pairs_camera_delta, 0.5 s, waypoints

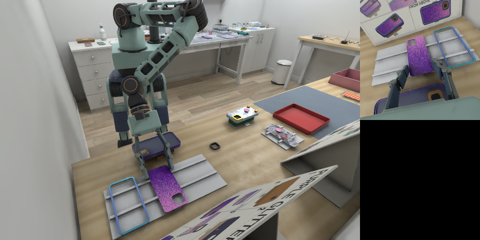R -71 154 599, 32 94 -12, -89 25 -38, 72. Camera 498, 1 -82 -57

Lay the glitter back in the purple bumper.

position x=+0 y=-1 z=-1 rotation rx=+0.0 ry=+0.6 rz=+0.4 grip=-10
